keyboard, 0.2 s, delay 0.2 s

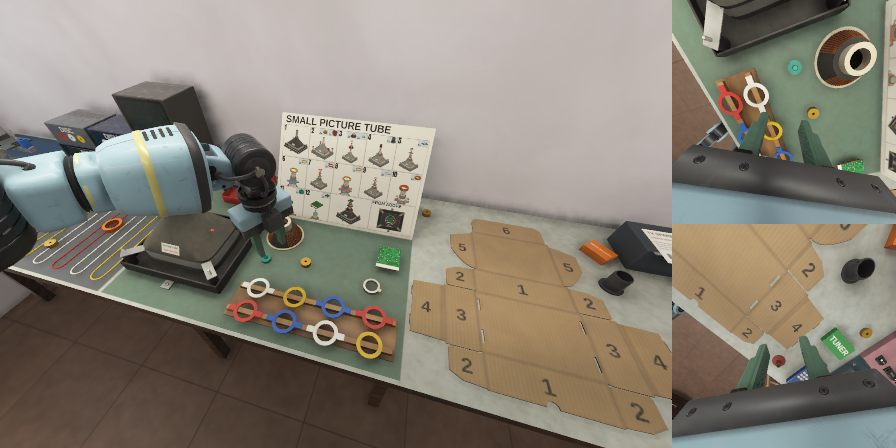R 592 390 181, -1 100 0, 72 0 69, 42. L -143 431 378, 0 100 0, 72 0 69, 42. Base. Head 0 44. Camera 553, 0 70 72, 100 0 0

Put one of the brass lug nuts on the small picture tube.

B 10 -17 0.6
